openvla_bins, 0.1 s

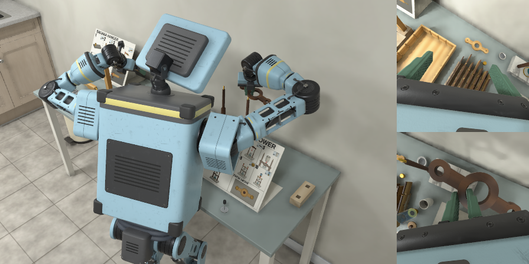R 237 -184 1685, 6 50 87, 99 5 -10, 16. L -320 -300 1771, 28 17 94, 93 21 -31, 110. Base. Camera 1207, -3 -79 -61

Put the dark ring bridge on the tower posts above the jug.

110 126 132 121 124 125 1 128 128 128 128 128 128 255 128 128 128
